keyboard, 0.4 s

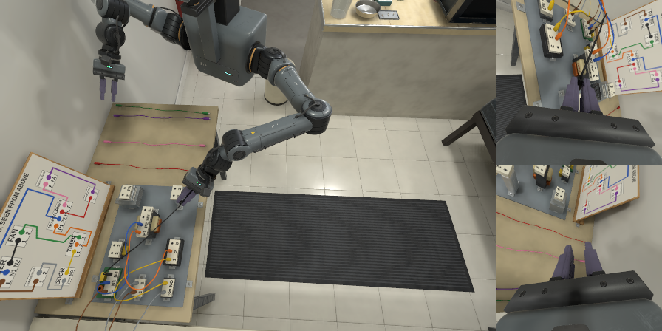R -518 678 611, -26 71 -65, -82 -52 -24, 23. L -239 817 265, -67 59 -46, -74 -56 37, 10. Base. Camera 986, -1 90 44, 100 1 0

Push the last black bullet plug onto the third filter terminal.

L> d50 s8 q4 x10 B 0 0 -4.1
